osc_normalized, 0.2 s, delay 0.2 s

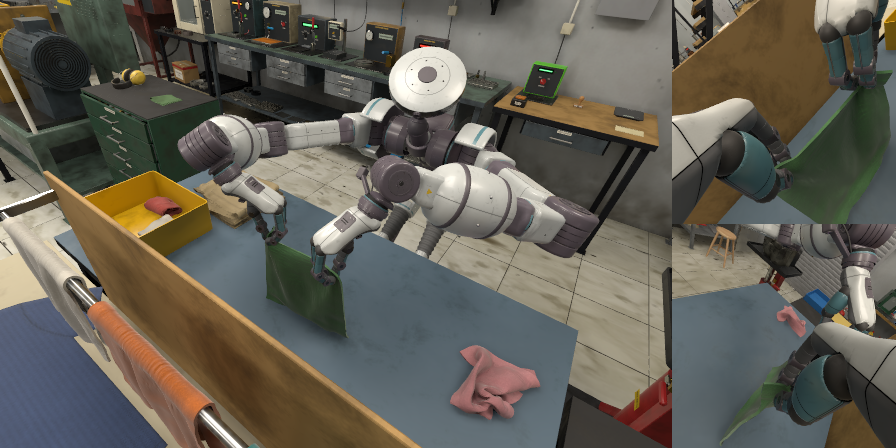R 862 -49 272, -1 2 -100, -30 95 2, 0, tips 23 52 152, 30 70 155, 6 68 153. L 861 147 266, 1 -1 -100, -94 35 -1, 0, tips 21 -50 152, 30 -69 154, 7 -67 153. Base. Camera 1312 462 825, -65 -45 -61, -60 80 5

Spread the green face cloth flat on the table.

[0.060, -0.001, 0.053, 0.000, 0.000, 0.000, 1.00, 0.000, 0.000, 0.000, 0.000, 0.000, 0.000, 0.000, 0.000, 0.000, 0.064, -0.003, 0.060, 0.007, 0.012, 0.012, 1.00, 0.000, 0.000, 0.000, 0.000, 0.000, 0.000, 0.000, 0.000, 0.000, 0.000, 0.000, 0.000]
